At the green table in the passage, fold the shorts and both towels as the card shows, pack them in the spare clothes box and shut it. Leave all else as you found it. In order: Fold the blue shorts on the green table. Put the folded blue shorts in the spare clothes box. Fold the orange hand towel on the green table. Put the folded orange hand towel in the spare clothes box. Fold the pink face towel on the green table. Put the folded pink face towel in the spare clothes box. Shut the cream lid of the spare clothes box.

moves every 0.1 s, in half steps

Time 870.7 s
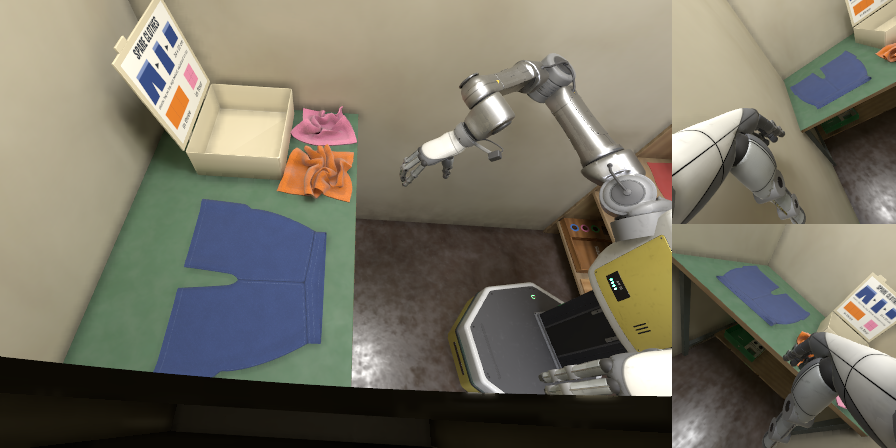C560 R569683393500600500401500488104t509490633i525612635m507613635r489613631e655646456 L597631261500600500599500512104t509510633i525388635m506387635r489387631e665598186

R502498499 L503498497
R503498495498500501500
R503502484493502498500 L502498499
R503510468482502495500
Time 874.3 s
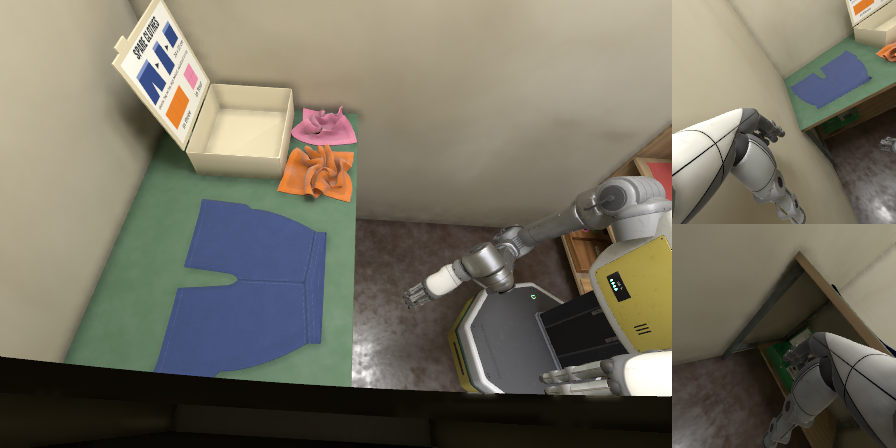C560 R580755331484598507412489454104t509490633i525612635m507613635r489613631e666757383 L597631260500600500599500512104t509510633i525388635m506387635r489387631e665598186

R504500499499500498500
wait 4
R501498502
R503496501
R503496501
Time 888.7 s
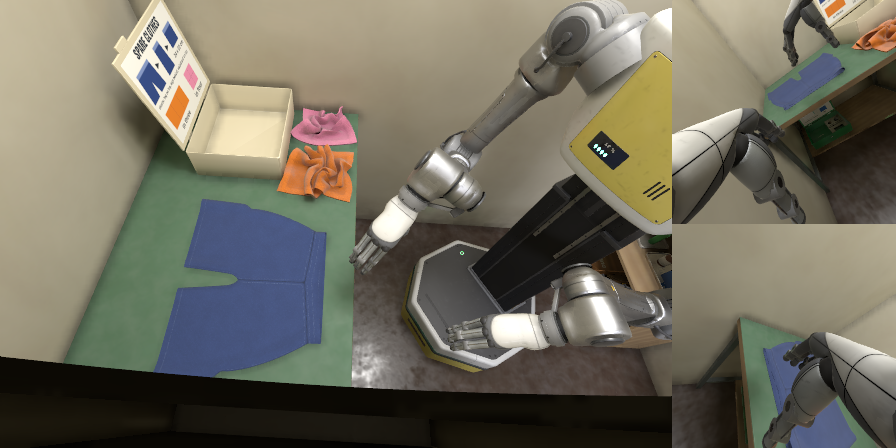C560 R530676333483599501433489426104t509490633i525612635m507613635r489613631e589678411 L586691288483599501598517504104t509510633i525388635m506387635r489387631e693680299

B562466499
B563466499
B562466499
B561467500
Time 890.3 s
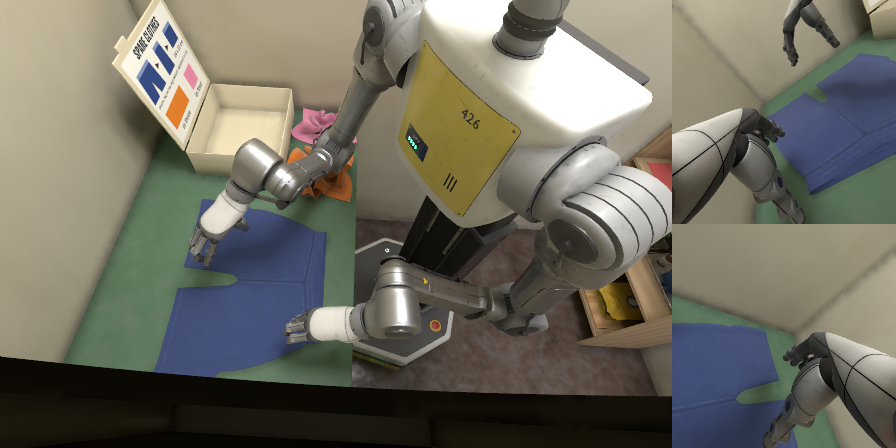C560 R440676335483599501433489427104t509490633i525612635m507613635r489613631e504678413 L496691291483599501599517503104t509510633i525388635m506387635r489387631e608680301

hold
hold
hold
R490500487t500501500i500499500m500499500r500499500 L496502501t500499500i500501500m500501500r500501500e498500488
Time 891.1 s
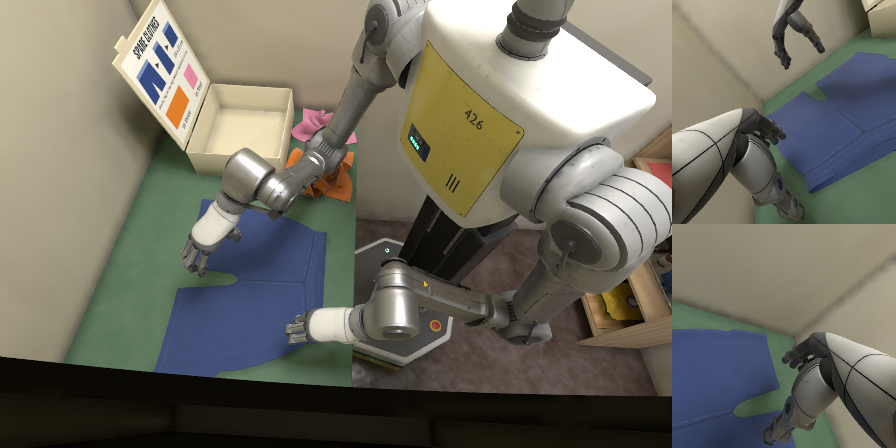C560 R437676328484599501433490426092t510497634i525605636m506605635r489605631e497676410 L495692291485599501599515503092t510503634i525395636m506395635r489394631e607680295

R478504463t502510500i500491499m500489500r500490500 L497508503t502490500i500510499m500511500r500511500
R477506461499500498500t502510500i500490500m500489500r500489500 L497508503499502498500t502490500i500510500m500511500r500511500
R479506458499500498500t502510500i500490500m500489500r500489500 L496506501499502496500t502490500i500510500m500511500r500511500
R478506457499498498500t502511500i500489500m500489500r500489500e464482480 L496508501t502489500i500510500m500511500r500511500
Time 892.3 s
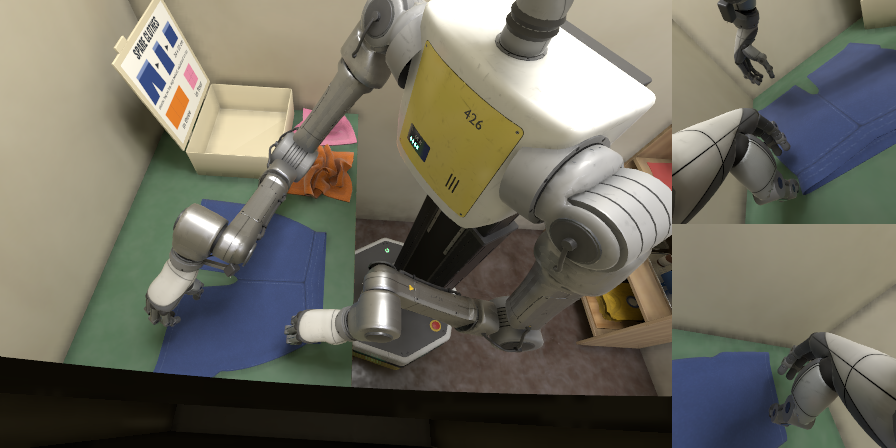C560 R420685299491600501435495424046t513519634i525580635m506581635r489582631e477664393 L492698292492600501600508499045t514480634i525419635m506419635r489418631e602680292

R479520460499498498500t500501500i500501500m500500501e475478474 L497510503499502496500i500499500
R479518460m500501500e468472479 L497508503499502496500t500499500
R478518463497500499500e473474475 L497508503
R479520465497498497500e482478470 L495508504501502497500
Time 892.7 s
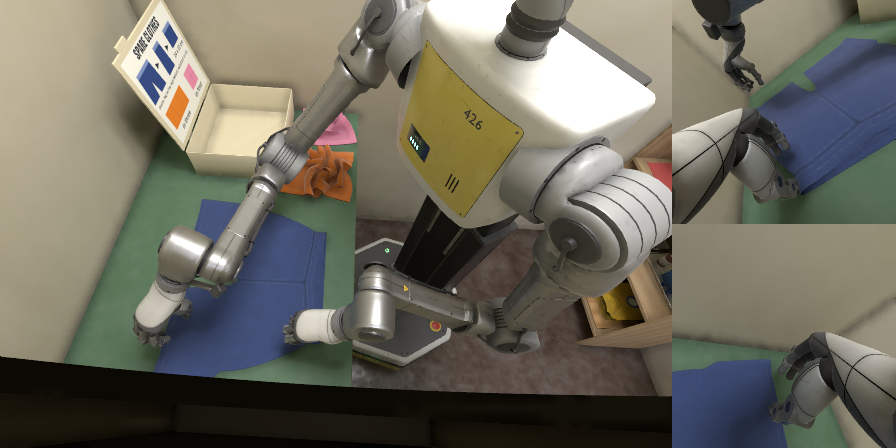C560 R415690290493600501436496424044t514521634i525581635m506581635r489582631e471658387 L491701292495600500600505498045t514480634i525419635m506419635r489418631e600681292

R483522466499498496500e480474471 L495508504501502497500
R483522466499498496500e473468475 L496508501499502496500
R482526470499498496500e470468478 L498508501
R483528472499498496500e474468477 L497506503499500498500
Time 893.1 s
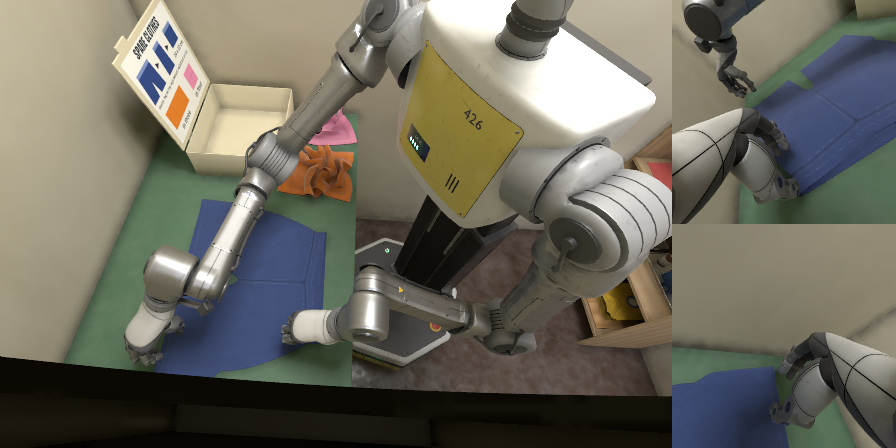C560 R411695283496600501437498423045t514520634i525581635m506582635r489582631e466652382 L490703292497600500600503496045t514480634i525419635m506419635r489418631e599681291

R483528474499498496500e487474471 L497506503499500498500
R486528475e498482465 L497506503499502498500
R488528476497498499500e503484463 L499506503499502498500
R487526479499498496500e505482461 L498506501501502497500
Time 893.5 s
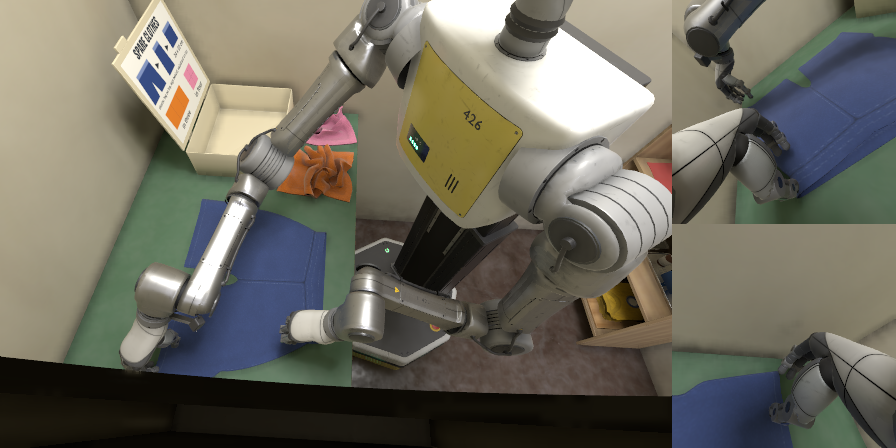C560 R407702277499600501438500422045t514520634i525581635m506582635r489582631e464647375 L489705293499600500600501495045t514480634i525419635m506419635r489418631e597681291

R490522482 L496506501501502497500
R495514491 L499502503499500498500
hold
hold
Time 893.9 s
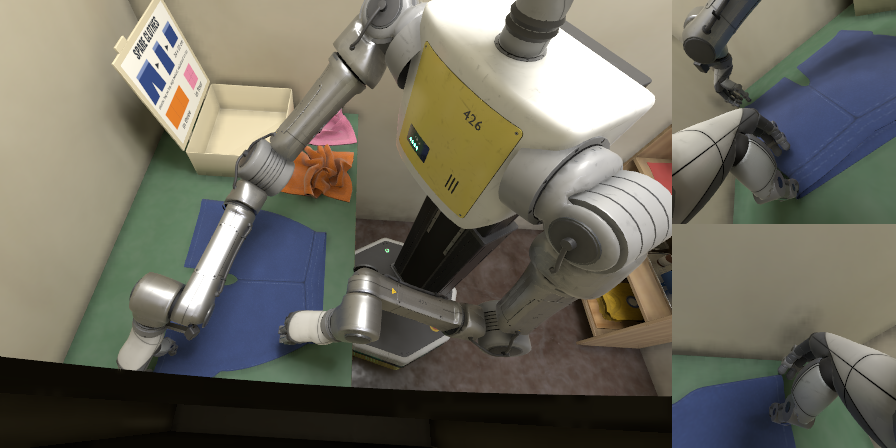C560 R406706274500600501438501421045t514520634i525581635m506582635r489582631e465646370 L489706293500600500600500495045t514480634i525419635m506419635r489418631e596681290

hold
hold
hold
R501504502 L500506500
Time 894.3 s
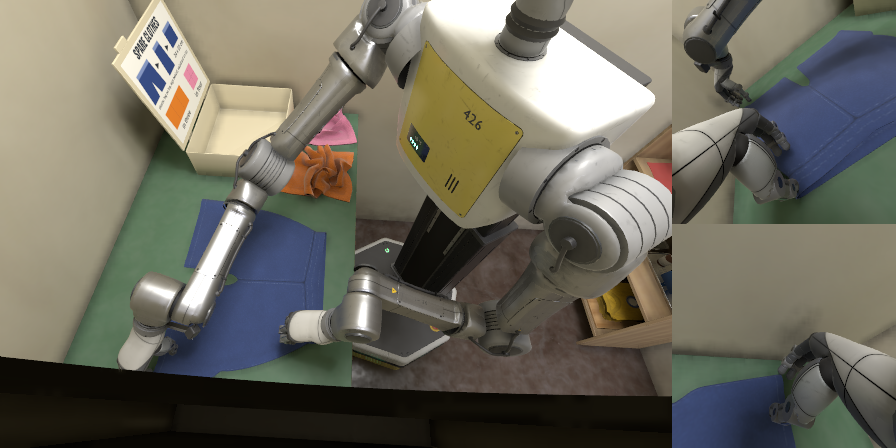C560 R406706274500600501438500421045t514520634i525581635m506582635r489582631e465646370 L489706293500600500600500495045t514480634i525419635m506419635r489418631e596681290

R501510502 L503512501
R503512501 L503514501
R503514501 L501514502
R503516501 L501516502
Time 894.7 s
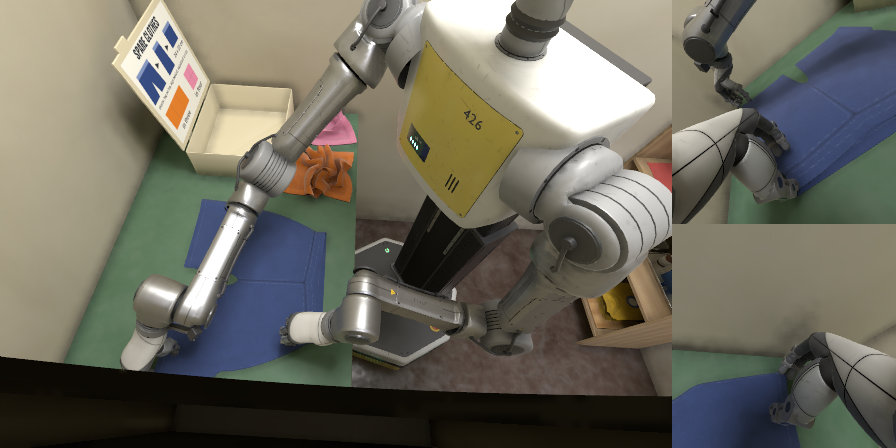C560 R406710274500600501438501421045t514520634i525581635m506582635r489582631e466646369 L489709293500600500600500495045t514480634i525419635m506419635r489418631e597681291

R503516501 L503518501
R503516501 L503518501
R503514501 L501516502
R501512502 L501514502
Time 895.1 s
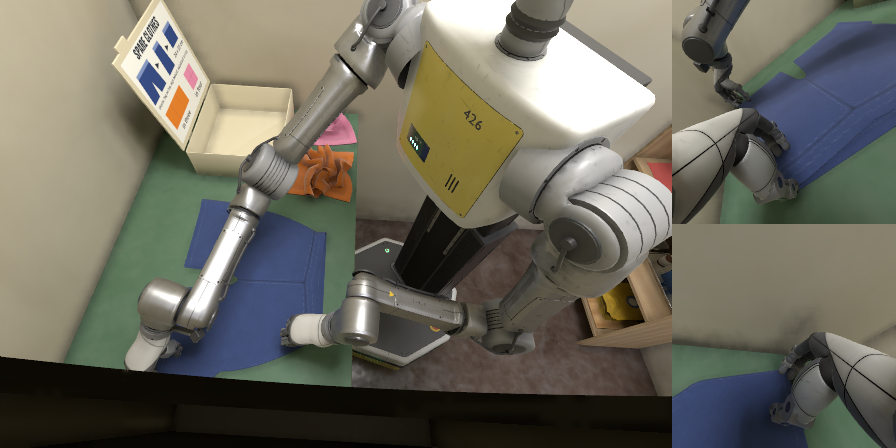C560 R406713274500600501438500421045t514520634i525581635m506582635r489582631e467646367 L489713293500600500600500495045t514480634i525419635m506419635r489418631e598681291

R501510502 L501512502
R503506503 L503508501
hold
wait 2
R503502501m500499501 L500502500
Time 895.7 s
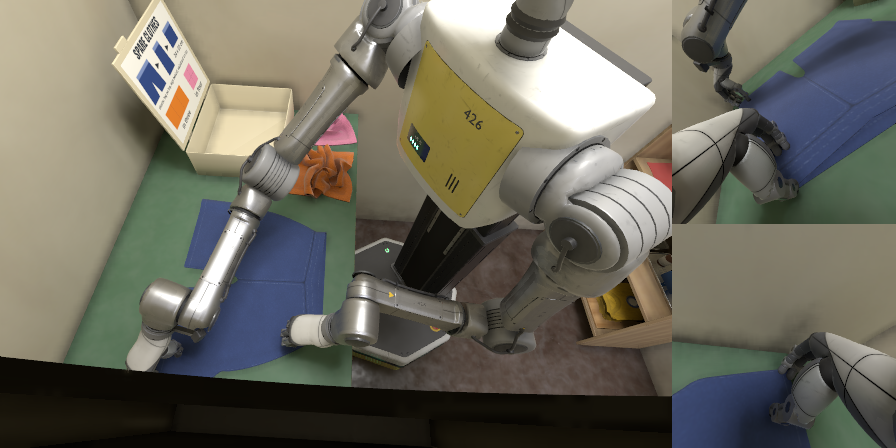C560 R406714274500600500438500421045t514520634i525581635m506582635r489582631e467646367 L489715293500600500600500495045t514479634i525418635m506419635r489418631e599681291

R503504501t500500501
R503506501 L501504502m500499500
R503508503 L501506502
hold
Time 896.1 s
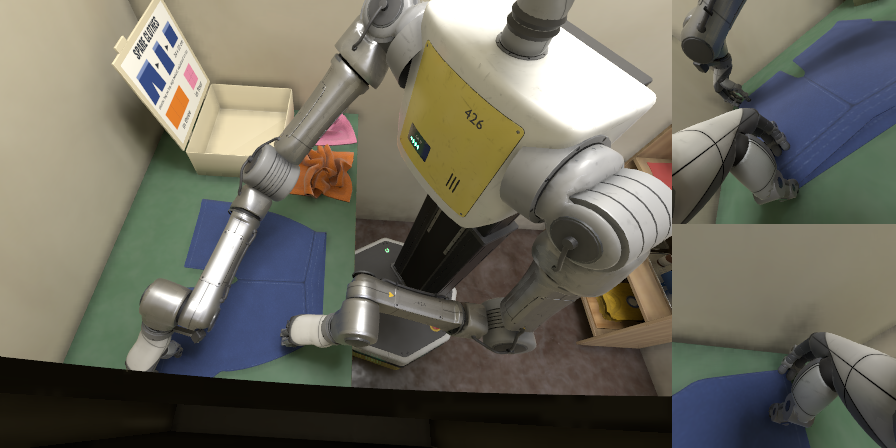C560 R406714274499600500438500421045t513520635i525581635m506581635r489582631e468646366 L489715293500600500600500495045t514480634i525419635m506419635r489418631e599681291

hold
Rt501505500i500497500m500496500r500496500 Lt500497500i500503500m500503500r500504500
Rt501506500i500495500m500495500r500495500 Lt501495500i500504500m500504500r500505500
Rr500495500 Lr500505500
Rt501507499i500495500m500495500r500495500 Li500504500m500504500r500505500
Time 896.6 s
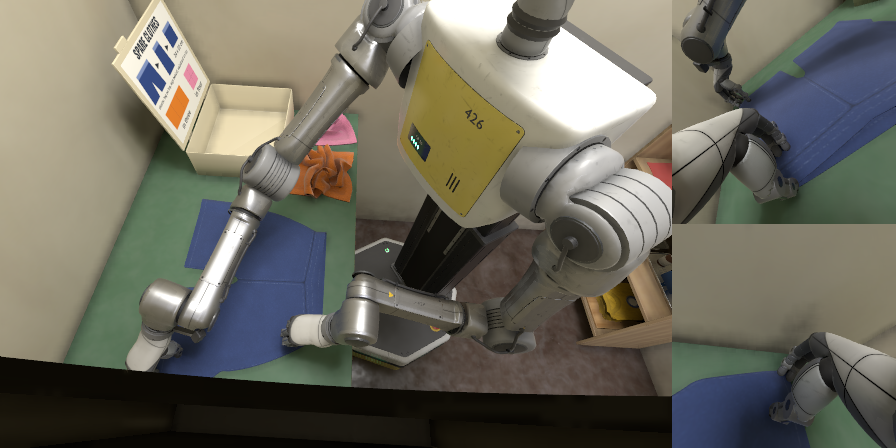C560 R406714274500600501438500421041t514521635i525577635m506578635r489578631e468646366 L489715293500600500600500495041t514478634i525420635m506421635r489423631e598681291

Rt501503499i500495500m500495500r500495500 Lt501496500i500505500m500504500r500505500
Ri500495500m500495500r500495500 Lt501496500m500505500r500505500
Ri500495500m500495500r500495500 Lt501495500i500505500r500505500
Rt500502500i500495500m500496500r500495500 Lt501495500i500506500m500505500r500505500
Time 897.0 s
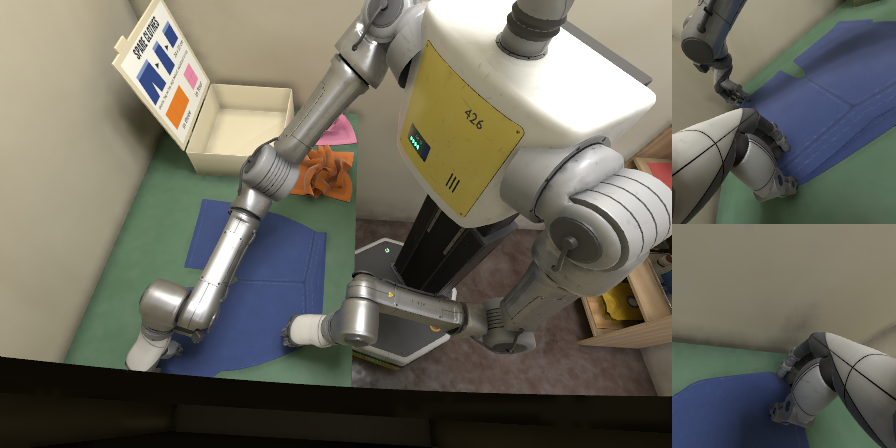C560 R406714274500600500438500421037t514520634i525573636m506573635r489572631e468646366 L488715293499600500600501495037t514475634i525422636m506423635r489429631e598681291

Ri500494500m500496500r500495500 Lt501495500m500505500r500505500
Ri500494500m500496500r500495500 Lt501495500i500507500m500506500r500505500
Ri500493500m500496501r500495500 Lt501495500i500507500m500506500r500505500
Ri500493499m500496500r500495500 Lt501495500i500508499m500501499r500505500
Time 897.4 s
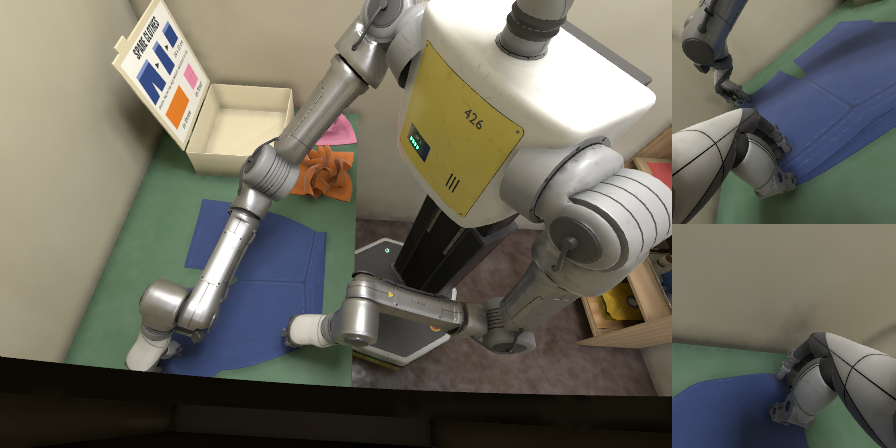C560 R406714273500600500438500421033t513520634i525569636m506569635r489565631e468646366 L488714293499600500600501495029t515471634i525426636m506426636r489435631e598681291

Ri500498499m500495500r500495500 Lt501495500i500503499r500505500
Rm500495500r500495500 Lt501495500r500505500
Rm500495500r500495500 Lt501494500r500505500
Rm500495500r500495500 Lt501494499r500505500
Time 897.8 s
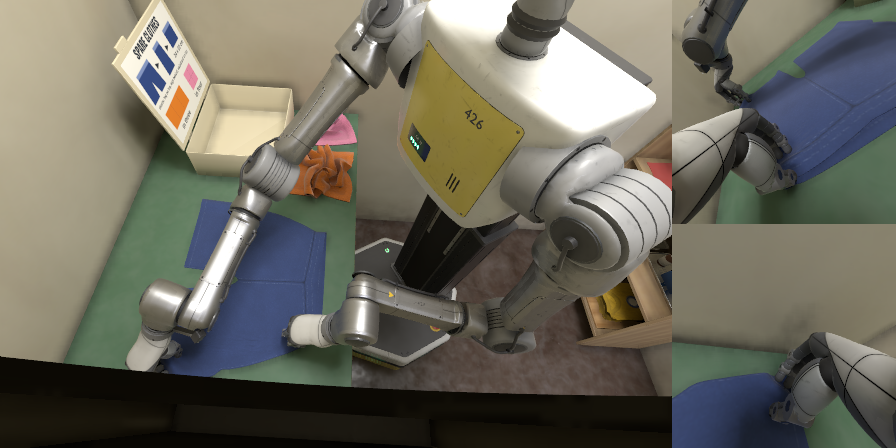C560 R406714274500600500438500421029t514520634i525566635m506565635r489560632e468646366 L488715293499600500600501495026t516468635i525425636m506425635r489440631e599681291

Rm500495500r500495500 Lt501493499r500505500
Rm500495500r500494500 Lt501493499r500505500
Rm500495500r500495500 Lt501495500r500505500
Rm500495500 Lt501496500
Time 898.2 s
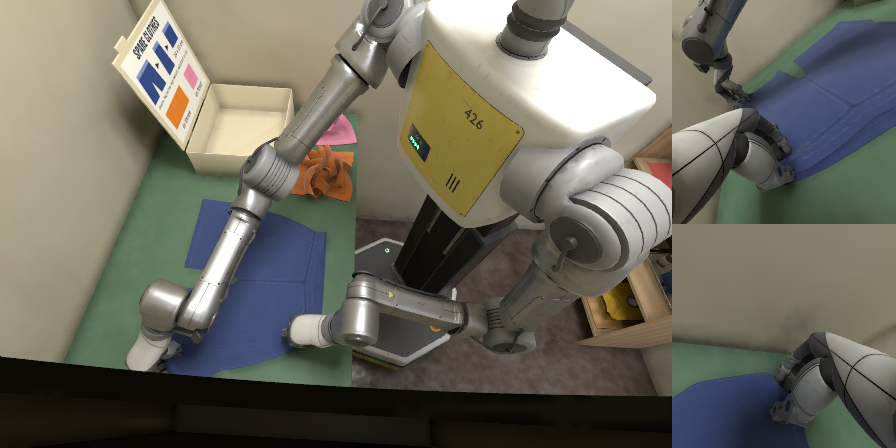C560 R406714274500600500438500421026t514521634i525566635m506560635r489553632e468646366 L488715293499600500600501495020t516462635i525425636m506425635r489447632e599681291

Rm500495500 Lt501495500i500503499
Rt501506500m500501500r500504500
Rt502519497i499494498m500498498r500505500 Lt501494499i500502499
Rt503531492i498487496m500494497 Lt501492497i499505499m500502500r500483500
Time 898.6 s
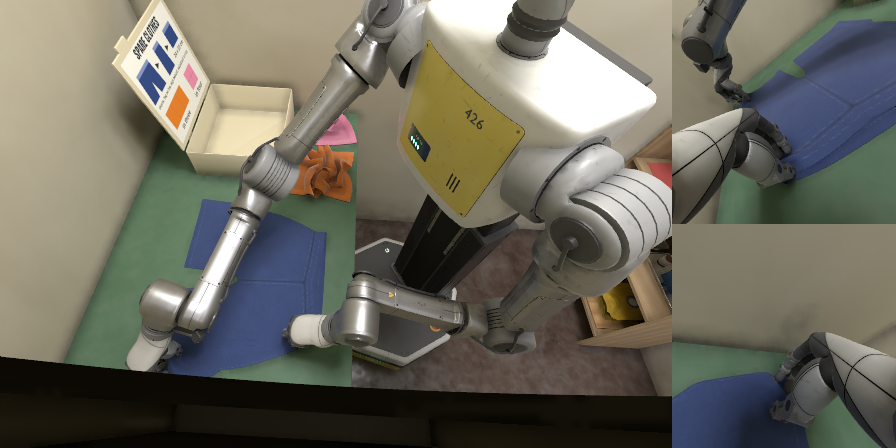C560 R406714274500600501438500421023t514522635i525566635m506557634r489555632e468646366 L489715293500600500600500495018t517460635i525426635m506425635r489449632e599681291

Rt504539487i498482493m499491496 Lt502481493i498511498m500505499
Rt503531489i498486495m499492497r500499500 L500506500t503471486i498517495m500509497
Rt502522491m499493498r500498500 Lt503474487i498517495m500509497
Rt502523491i498489496m500492498r500497500 Lt501481490
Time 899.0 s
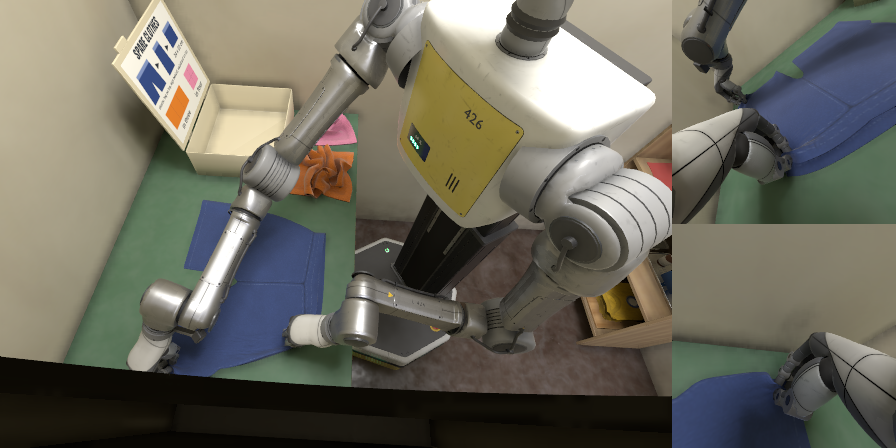C560 R406715274500600501438500421000t517539632i523557633m505553633r489555632e468646366 L488715293500600500600500495000t520446630i525431635m507429634r489432632e598681291

Rt502524490i499488495m500491497r500497500 Lt501482490i498515495
Rt502525490i499487495r500497500 Lt501482490
Rt502526489m500490496 Lt501482490
Rt503526489i497487495 Lt501482490
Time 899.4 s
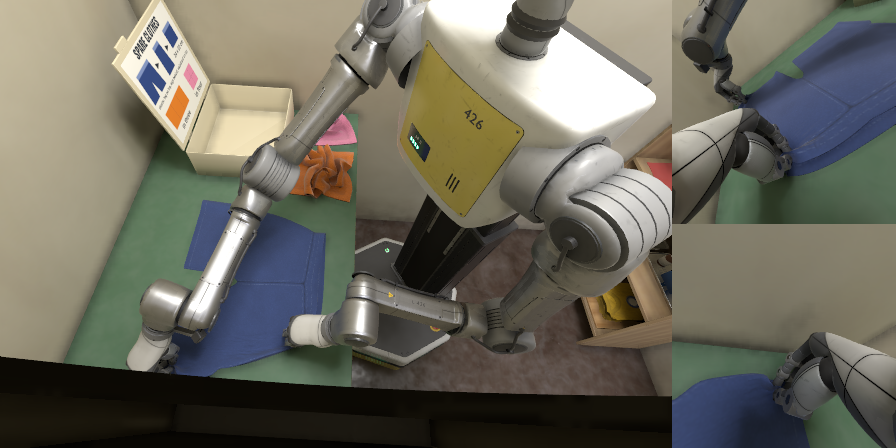C560 R406715274500600500438500421000t517539632i525555633m507552634r489552632e468646366 L488715293499600500600501495000t520446630i525430635m507429634r489432631e599681291

Rt503527489m499490496 Lt501482490
Rt503528489i497487495 Lt501482490
Rt503528488i497486494 Lt501482490
R499504504t503528488 Lt501482490
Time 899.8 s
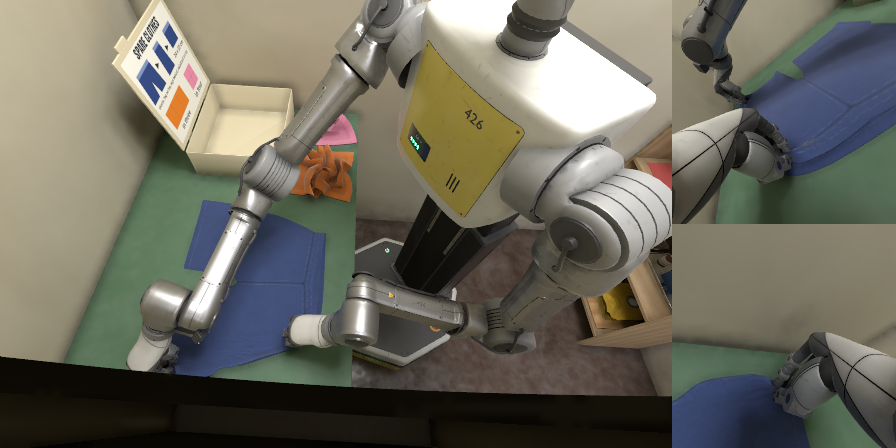C560 R406715273500600500438500421000t517539633i523555634m503550634r489550631e468646366 L488715293499600500600501495000t520446630i525430635m507429634r489432631e599681291

Rt503528488 Lt501482490
Rt503528488i500484493 Lt501482490
Rt503528488 Lt501482490
Rt503527488 Lt501482490
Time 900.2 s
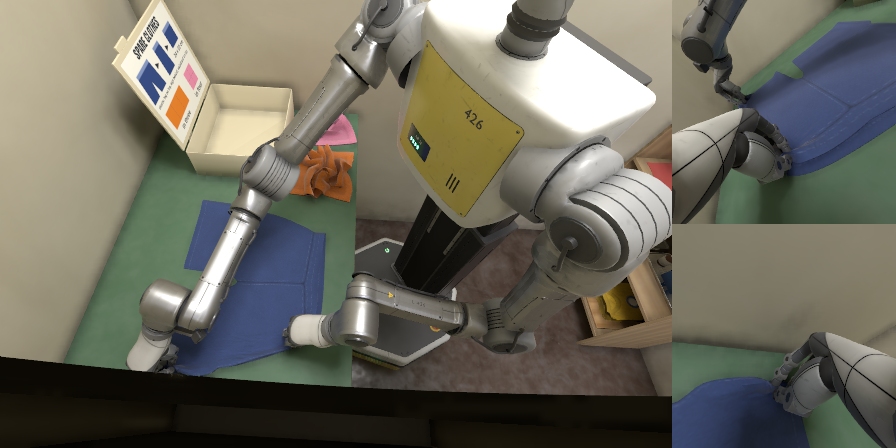C560 R406715274500600500438500421000t517541633i529552634m503550634r489550631e468646366 L488715293499600500600501495000t520446630i525430635m507429634r489432631e599681291

Rt503528488i493489494 Lt501482490
Rt503528488 Lt501482490
Rt503528488i494488494 Lt501482490
Rt503527488i498484493 Lt501482490
Rt503527488i499483492 Lt501482490
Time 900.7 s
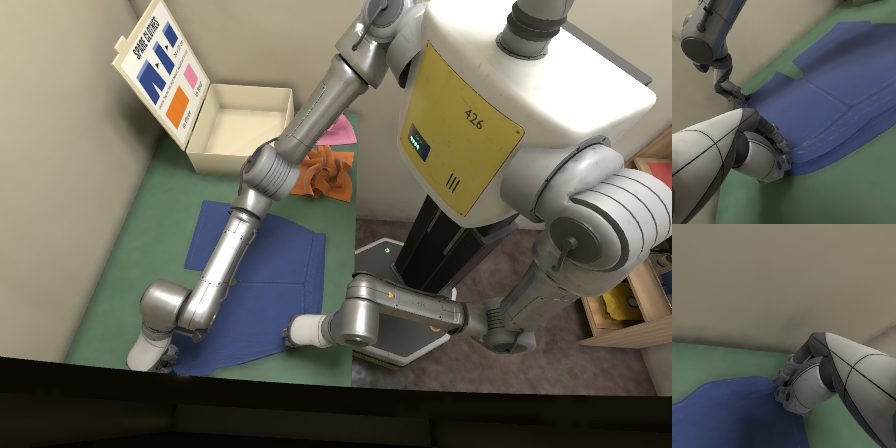C560 R406714274500600500438500421000t517541633i524555635m503550634r489550631e468646366 L488715293499600500600501495000t520446630i525430635m507429634r489432632e599681291

Rt503527488 Lt501482490
Rt503527488 Lt501482490
Rt503527488 Lt501482490
R499506504500500500500t503527488 Lt501482490
R499496504t503527488 L504496501t501482490
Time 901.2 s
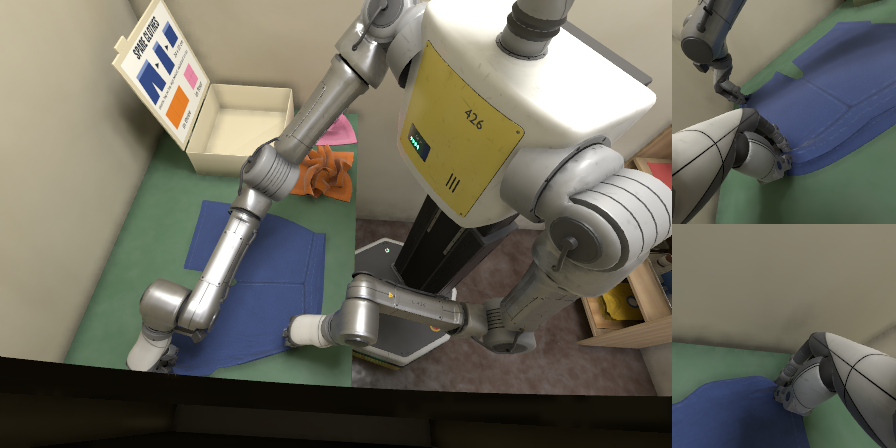C560 R406714274500600500438500421000t517541633i521556635m503550634r489550631e468646366 L488715293499600500600501495000t520446630i525430635m507429634r489432632e599681291

R500476508499500503500t503527487 L505484503498502501500t501482490
R501456510497500505500t503527488i500482492 L504472505499502504500t501482490
R502446514497502505500t503527488 L504468507499502504500t501482490
R502446514t503527488 L503468510499502504500t501482490
